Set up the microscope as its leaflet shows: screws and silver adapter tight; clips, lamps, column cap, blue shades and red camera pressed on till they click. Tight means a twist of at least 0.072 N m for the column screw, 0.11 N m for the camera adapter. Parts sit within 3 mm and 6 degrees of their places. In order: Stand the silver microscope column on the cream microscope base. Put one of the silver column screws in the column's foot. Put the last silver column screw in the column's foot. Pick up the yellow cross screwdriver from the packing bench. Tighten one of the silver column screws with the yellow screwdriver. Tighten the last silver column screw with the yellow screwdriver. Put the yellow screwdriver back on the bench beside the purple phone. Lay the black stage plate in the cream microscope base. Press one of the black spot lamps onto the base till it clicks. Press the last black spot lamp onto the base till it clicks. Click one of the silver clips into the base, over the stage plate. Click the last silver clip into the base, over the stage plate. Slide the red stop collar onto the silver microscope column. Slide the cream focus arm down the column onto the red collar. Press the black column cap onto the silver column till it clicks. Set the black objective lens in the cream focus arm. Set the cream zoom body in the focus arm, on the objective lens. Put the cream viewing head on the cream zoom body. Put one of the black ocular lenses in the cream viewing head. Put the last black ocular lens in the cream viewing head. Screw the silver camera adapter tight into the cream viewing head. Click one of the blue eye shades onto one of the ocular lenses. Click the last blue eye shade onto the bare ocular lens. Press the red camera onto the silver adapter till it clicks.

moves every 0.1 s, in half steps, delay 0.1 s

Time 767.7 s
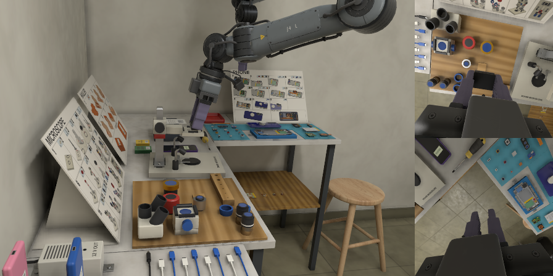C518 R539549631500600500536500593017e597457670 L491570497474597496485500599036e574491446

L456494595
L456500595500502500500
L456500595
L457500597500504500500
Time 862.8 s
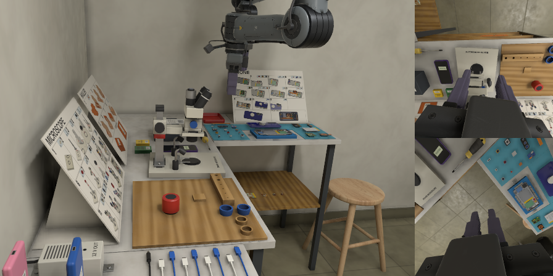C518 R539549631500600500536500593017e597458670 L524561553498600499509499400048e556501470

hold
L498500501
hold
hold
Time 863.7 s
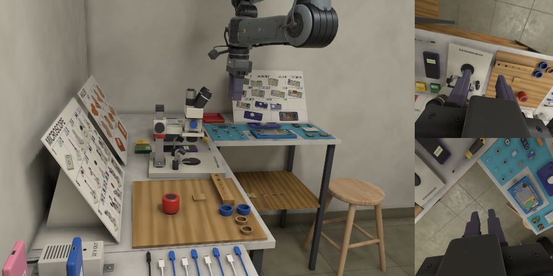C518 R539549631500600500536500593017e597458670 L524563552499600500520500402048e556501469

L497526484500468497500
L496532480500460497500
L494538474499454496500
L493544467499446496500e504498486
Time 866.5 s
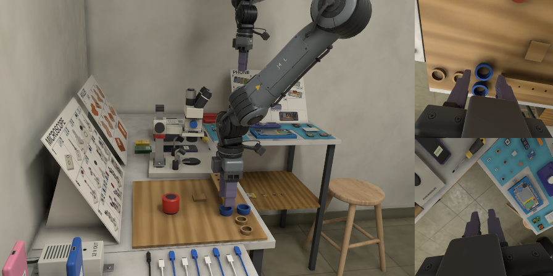C518 R539549631500600500536500593017e597458670 L516618476500600500483500599048e563493444

hold
hold
L500518500
L500538500
L500542503
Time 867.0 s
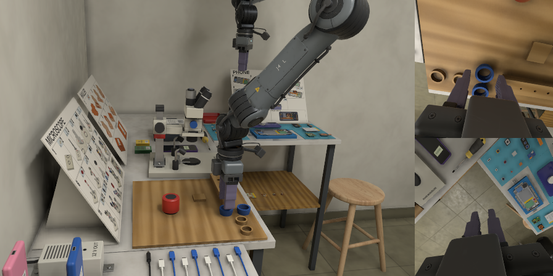C518 R539549631500600500536500593017e597458670 L516622476500600500484500599048e561495447

L500536500
L499522498
L500506500
hold
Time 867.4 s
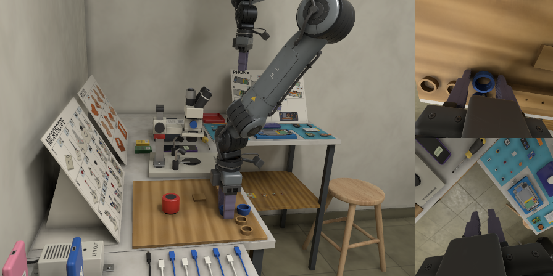C518 R539549631500600500536500593017e597458670 L516627476500600500484500599048e558496450

L502500499500500500460
L500500500500500500460
L498500501500500500460
hold
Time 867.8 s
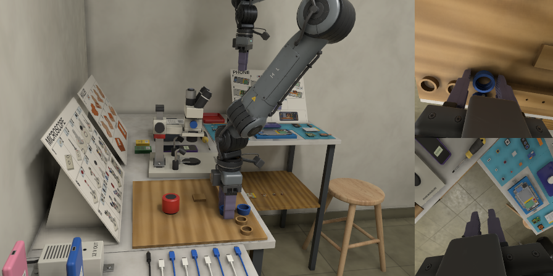C518 R539549631500600500536500593017e597458670 L516627476500600500484500599038e558496450

L500500500500500500462
hold
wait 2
L500484510
L502468522500500503500
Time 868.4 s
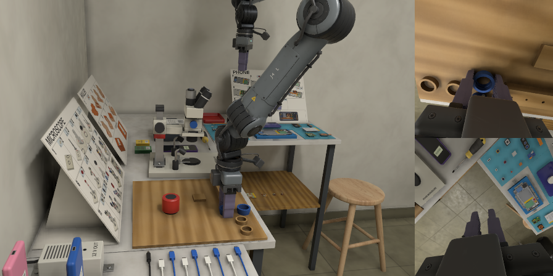C518 R539549631500600500536500593017e597458670 L516627476500600500484500599037e558496450

L504454540498502507500
L506444562499502511500
L506438577499502511500
L507434582499502511500
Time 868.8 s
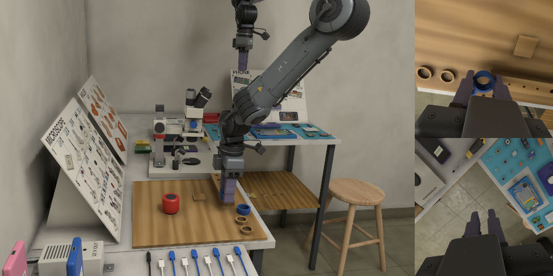C518 R539549631500600500536500593017e597458670 L516616487494600499485500599037e566494447

L504432581499500514500e510494490
L506430583499500514500
L506430583499502514500
L504432584499502514500
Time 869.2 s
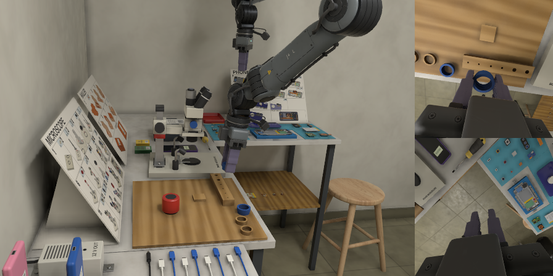C518 R539549631500600500536500593017e597458670 L517600505484599498486499599037e567493445

L504434584499502514500
L501434587499502514500
L498436587497502513500
L495440586496502514500e414524562
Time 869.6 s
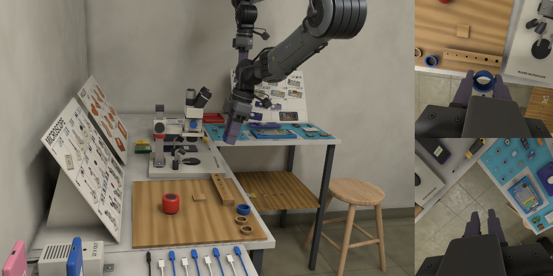C518 R539549631500600500536500593017e597458670 L518587521475597498487499599037e560496449

L492442589497502515500e405522583
L489446591497500515500e401516604
L490448596499500514500e384502623
L489446597499502514500e367480634
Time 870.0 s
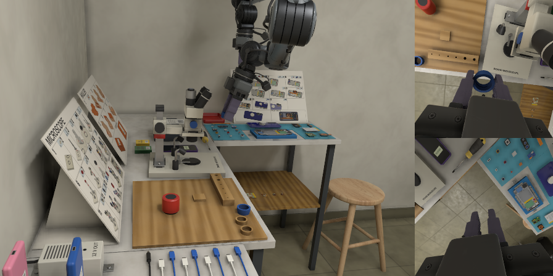C518 R539549631500600500536500593017e597458670 L517573543464593497489499599037e533500472

L482446592497502515500e376460632
L477448589497500515500e409452613
L467450583497500513500e448464576
L459458570498500510500e474478541
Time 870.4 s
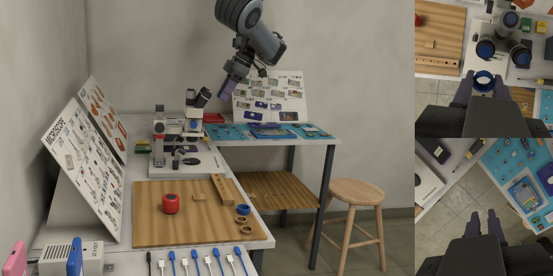C518 R539549631500600500536500593017e597458670 L512561563452588496490500600037e512491496

L451472545499500508500
L454486522
L472494507
hold
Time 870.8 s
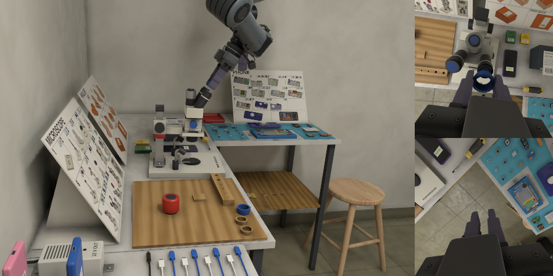C518 R539549631500600500536500593017e597458670 L503556571449586495490500599037e511490497

hold
hold
hold
L500500500501502489500
L500502500501502479500
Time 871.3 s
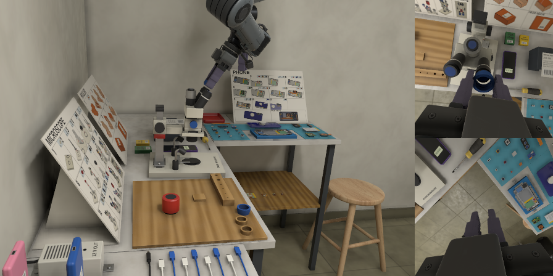C518 R539549631500600500536500593017e597458670 L502556572449586495490500600037e513491496

L497504497503500475500
L494504499502500477500
L494504499503500487500
L497504500
